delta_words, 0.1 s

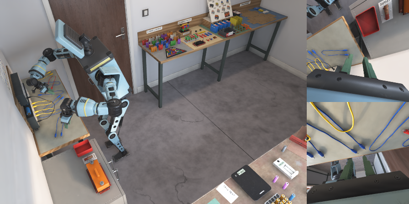R -957 1338 1598, 48 82 31, -55 1 84, 30. L -630 1199 1068, -26 97 3, -11 0 -99, 30. Base. Camera 1432, -1 68 73, 100 2 0

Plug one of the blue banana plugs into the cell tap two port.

R right 9 down 5 away 16 ccw 20 L right 0 B500500500
